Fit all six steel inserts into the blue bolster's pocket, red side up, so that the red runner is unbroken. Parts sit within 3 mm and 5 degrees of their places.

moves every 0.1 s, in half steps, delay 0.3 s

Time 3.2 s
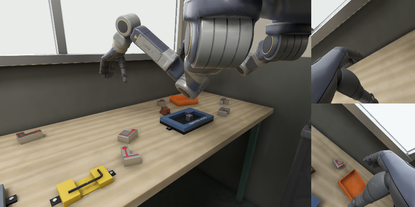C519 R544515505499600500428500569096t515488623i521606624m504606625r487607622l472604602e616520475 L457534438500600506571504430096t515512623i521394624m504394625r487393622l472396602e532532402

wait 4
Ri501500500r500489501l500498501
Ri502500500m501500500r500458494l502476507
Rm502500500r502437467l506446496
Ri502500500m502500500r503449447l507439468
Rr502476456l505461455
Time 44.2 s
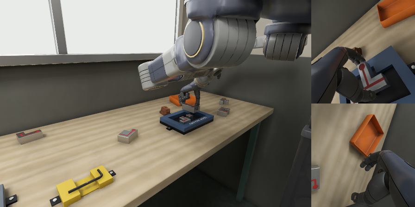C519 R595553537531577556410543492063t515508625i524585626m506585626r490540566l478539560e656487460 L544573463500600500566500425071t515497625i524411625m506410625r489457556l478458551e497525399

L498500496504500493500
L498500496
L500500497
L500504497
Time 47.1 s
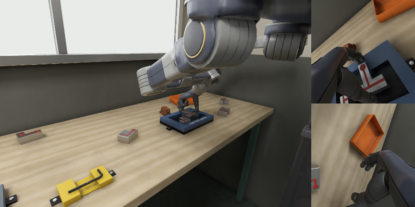C519 R595553537531577556410543492063t515508625i524585626m506585626r490540566l478539560e656488460 L544581464503600502566499425089t515506625i524402625m506402625r490458559l478459553e496529396

R500498497 L437470462489520507500e437478469
R503500497499504502500 L421478454488522508500r500500502e430482456
R508506497493510505500t500498500i500502500m500502500 L417482450487524510500r500500502l500500501e428484446
R517514499488516508500 L417482450487526510500e432482441
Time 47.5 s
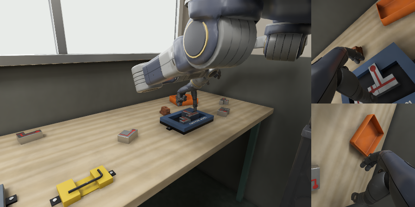C519 R595553537531577556410543492063t515508625i524585626m506585626r490540566l478539560e656488460 L539573461501600499561499421089t515505625i524401625m506402625r490459563l478461557e490525395

R524518500484522510500 L417482450488526511500r500501501e437478438
R530522499481526513500 L417482450487526512500e440474435
R530524499481528516500 L417484450487526512500e445472432
R531524500483530517500 L417482450488526514500
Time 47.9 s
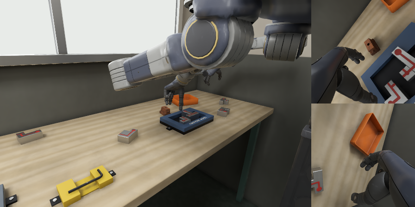C519 R597555537532580550408539496065t515507625i524587626m506587626r490540566l478539560e656489460 L521569450493599490546495411088t515505625i524401625m506402625r490459565l478461559e474522383

R530524499484530518500 L415482448491526513500
R530524499484528518500 L415484448491526513500
R531524500484528518500 L416484447490524515500e467470416
R533526499486528520500 L418484448491524516500e472464416
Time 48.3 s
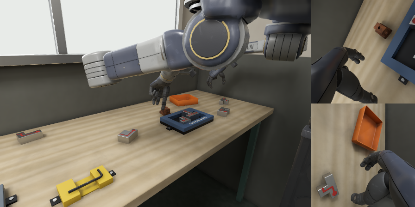C519 R604561537531590531405529511066t515506625i524587626m506587626r490540566l478539560e658494459 L502565439481597484528490405088t515505625i524401625m506402625r490460566l478461559e461516368

R533526499489528519500 L418484448493526515500e479466408
R533526499490528521500 L416484447493526515500e487470407
R531524498492528522500 L416484447494526516500e494472405
R531524498492526522500 L416484447496526517500e503476408
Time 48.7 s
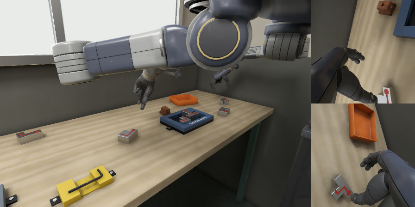C519 R610567537522596514406518529066t515506625i524587626m506587626r490540566l478539560e660501457 L482561428467593483511486402088t515505625i524401625m506402625r490460566l478461559e454510348

R530522499493524520500 L416484447496526517500e508472407
R521518497495518515500 L416484447497526516500e516472411
R513510498498512509500 L414484447498526517500e523480412
R507502498499506504500 L418484448498524517500e525482421
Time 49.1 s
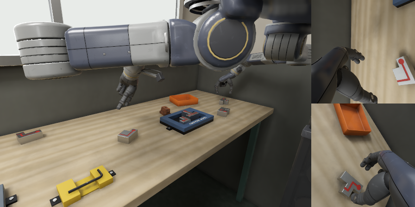C519 R617573536508600503412505548066t515506625i524587626m506587626r490540566l478539560e663508453 L463558417453587487493481402088t515505625i524401625m506402625r490460566l478461559e453503327

L425486452498522514500e525484434
L443490462499518510500e520490452
L463492476501512508500e515492473
L484498489
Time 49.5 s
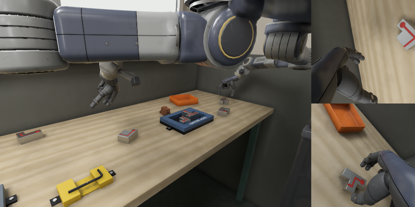C519 R620576536500600500417500556066t515506625i524587626m506587626r490540566l478539560e664512451 L445554406440580496477478405088t515505625i524401625m506402625r490460566l478461559e457498308

hold
L501498498
hold
R500498497
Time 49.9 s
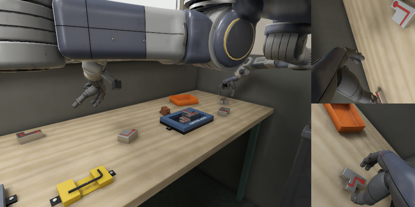C519 R620576536500600500417500556066t515506625i524587626m506587626r490540566l478539560e664512451 L435552401436577501470476408088t515505625i524401625m506402625r490460566l478461559e461496300

hold
hold
L501500498
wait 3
R500504500
R500514500
R500524500
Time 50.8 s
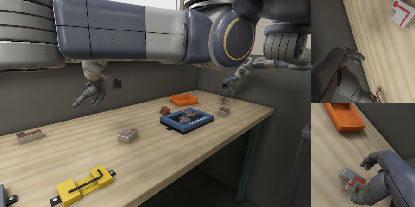C519 R620576536500600500417500556066t515506625i524587626m506587626r490540566l478539560e664512451 L436552401436577501470476408088t515505625i524401625m506402625r490460566l478461559e461496301

R500530500t500503500i500497500m500496500 L501500498
R498530499t500504500i500496500m500495500e492514503
R500526497i500496500m500495500e493508505
R500520497t500504500i500496500m500494500
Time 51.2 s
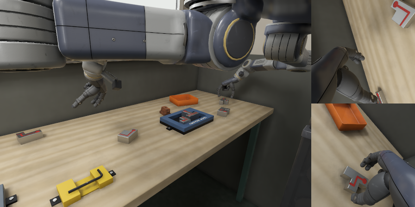C519 R620580537500600500417500556066t515506625i524587626m506587626r490540566l478539560e663514451 L436552401436577501470476408088t515505625i524401625m506402625r490460566l478461559e461496301

R501512498t500504500i500496500m500494500
R501504498i500495500m500494500
Rt500504500i500495500m500494500
Rt500504500i500495500m500499500
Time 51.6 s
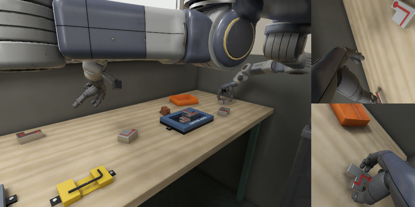C519 R619586537500600500417500556056t515511625i524582626m506580626r490540566l478539560e662516452 L436553401436577501470476408088t515505625i524401625m506402625r490460566l478461559e461496301

Rt500499500i500494500m500500499
Rt500507499i500496499m500494498
Rt502524496i499489498m500486496r500500498l501501498
Rt503539489i498482496m499479494r500500497
Rt504542486i498480495m499478492l501500497
Rt504543486i498478495m499477492r500500497l500500497
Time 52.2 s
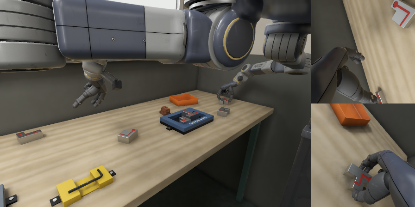C519 R619586537500600500417500556049t515513625i524576626m506577625r490540566l478539560e661517452 L436553401436577501470476408088t515505625i524401625m506402625r490460566l478461559e461496301

R500488497500498500500r500500497
R500474497500496500500i498478494l500500498 L500500497
R497452497502490501500r500500497l501501498
R492436491502486501500
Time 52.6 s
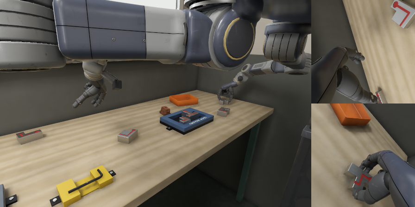C519 R620586537500600500417500556045t515516625i524576625m506576625r490540562l479539556e662517452 L436553401436577501470476408088t515505625i524401625m506402625r490460566l478461559e461496301

R477434475500482500500t504543485r500501497l500501498
R459446459500478500500e511472496
R440464444500476500500e512478492
R429476432500476500500r500501498l500501498e512486489
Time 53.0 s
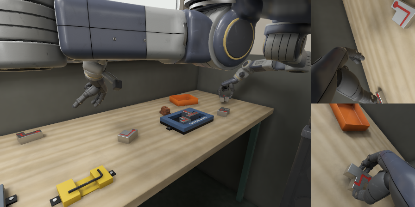C519 R619579536500600500413500550045t515515625i524575625m506575625r490540559l479540554e662514452 L436553401436576501470476408088t515505625i524401625m506402625r490460566l478461559e461496300

R425480428500474500500e509490489
R425480428500474500500e503488500
R426482426499474502500t503543485r499502499e499490504
R425484425499474502500e496492507
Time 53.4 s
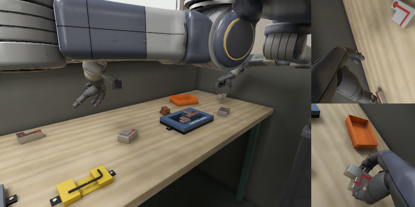C519 R605571523501600500405500532045t515515625i524575625m506575625r490542557l478541552e666509449 L436553401436576501470476408088t515505625i524401625m506402625r490460566l478461559e461496300

R423488427500474503500e491498511
R425492428500474503500e486500517
R425494428500474500500e479500524
R425496428500474500500e475500529
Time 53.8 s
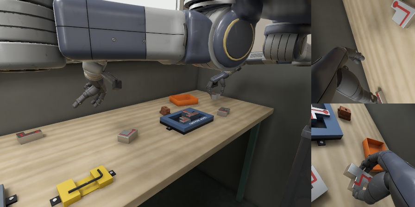C519 R590568509501600500401501515045t515515625i524575625m506575625r490543556l478542551e666507450 L436553401436576501470476408088t515505625i524401625m506402625r490460566l478461559e461497300

R423496427499474502500e473494532
R426494426499474502500e469496534
R426494426500474500500e459498539
R426496426502474501500e452500541
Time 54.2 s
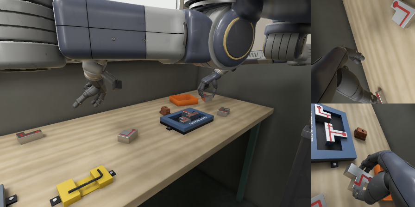C519 R573568494500600500400500495045t515515625i524575625m506575625r490543556l478542551e662507454 L436553401436577501470476408088t515505625i524401625m506402625r490460566l478461559e461497300

R425498428502474501500e445502543
R425500428499474502500e437508543
R425500428499474502500e430508542
R426500426499474502500e424506540
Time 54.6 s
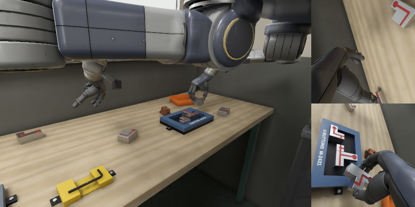C519 R557568478500600501403501475045t515515625i524575625m506575625r490543556l478542551e654506462 L435553401436577501470476408088t515505625i524401625m506402625r490460566l478461559e461496300

R428502428500474500500e415504538
R431504433502474501500e416510531
R443506443500474503500e424512522
R460510458499476502500e439514513
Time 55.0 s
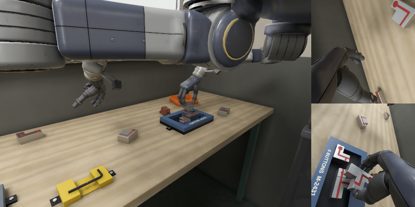C519 R540569462500600500410500456045t515515625i524575625m506575625r490543556l478542551e638507472 L435553401436577501470476408088t515505625i524401625m506402625r490460566l478461559e461496300

R478510476499482502500e461514506
R491506489499488502500
R500500494
hold
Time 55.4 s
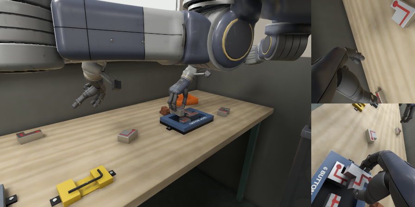C519 R527572450500600500421500439045t515515625i524575625m506575625r490543556l478542551e622510477 L435553401436577501470476408088t515505625i524401625m506402625r490460566l478461559e461497300

R503494500502500501500
hold
hold
R503496500
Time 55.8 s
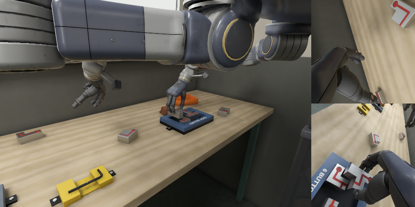C519 R526573448500600500424500435045t515515625i524575625m506575625r490543556l478542551e619511477 L435553401436577501470476408088t515505625i524401625m506402625r490460566l478461559e461497300

R503498500502502501500
R503500500
R503500500
R503504500
R503506500
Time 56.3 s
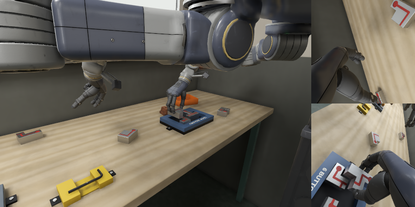C519 R526574449499600501424500435045t515515625i524575625m506575625r490543556l478542551e620511477 L435553401436577501470476408088t515505625i524401625m506402625r490460566l478461559e461497300

R504506498
R505504497
R505502497
R504504498
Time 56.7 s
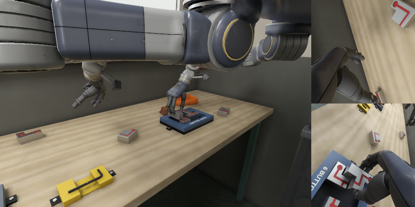C519 R526575449499600501424500435045t515515625i524575625m506575625r490543556l478542551e620512477 L435553401436577501470476408088t515505625i524401625m506402625r490460566l478461559e461497300

R501506498
R501508498
R501512498
R501516498500500500500t505543485i497478494m499478493
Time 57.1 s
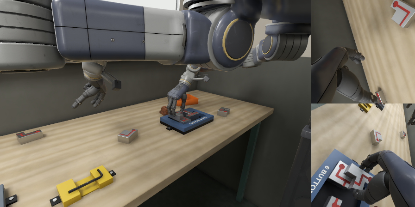C519 R526577448499600501424500435045t515515625i524575625m506575625r490543556l478542551e620513476 L435553401436577501470476408088t515505625i524401625m506402625r490460566l478461559e461497300

R502514501
hold
hold
R501492498
